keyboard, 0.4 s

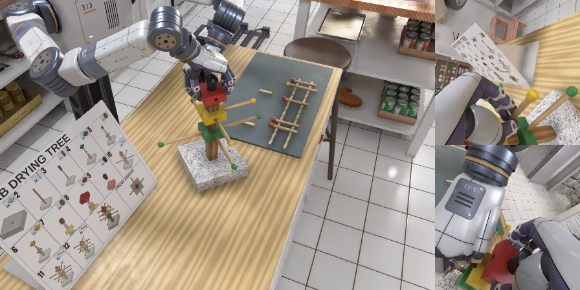R -15 594 806, 1 100 0, 91 0 40, 52, tips 14 13 124, 21 81 125, 4 79 125, -13 81 122, -28 76 109. L -41 660 865, 15 93 -35, 93 -1 37, 3, tips 17 -38 124, 24 -55 126, 7 -56 124, -10 -43 56, -22 -42 51. Base. Camera 882, 0 70 71, 100 -1 0

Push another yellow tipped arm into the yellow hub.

R> x15 L> d3 s8 x3
